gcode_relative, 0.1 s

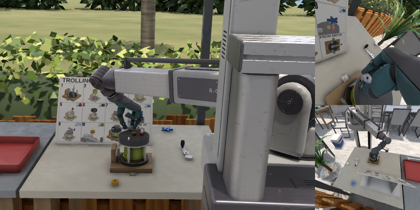R 542 455 142, 2 1 -100, 44 -90 0, 16, tips 15 32 122, 23 61 123, 6 65 123, -8 29 64, -17 31 57. Base. Camera -757 324 621, 96 2 -29, 3 -100 3

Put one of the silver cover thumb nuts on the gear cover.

G91 G1 X0.6 Y-0.4 Z-0.3 A-0.1 B-0.2 C-0.3 S15.3
M100 (thumb) -1.1 -3.1 1.1
M100 (index) 0.0 1.9 0.0
M100 (middle) 0.1 3.1 1.1
M100 (ring) 0.7 -0.8 1.2
M100 (little) -0.2 0.0 -1.6
